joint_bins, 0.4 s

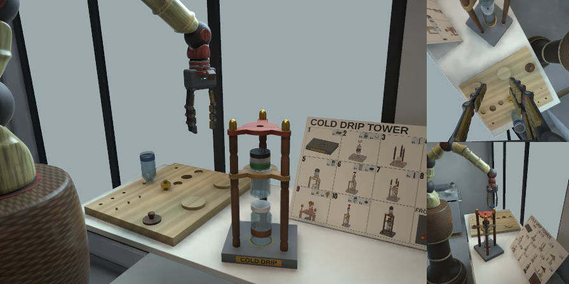R joints 5 14 29 85 0 51 -80, 620 -51 1116, 0 0 -100, -97 25 0, 58. Torso joints 342. Base. Camera -122 -916 1403, 64 71 -29, 73 -68 -4

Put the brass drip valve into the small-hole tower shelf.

102 136 139 132 128 104 154 111 128 128 128 128
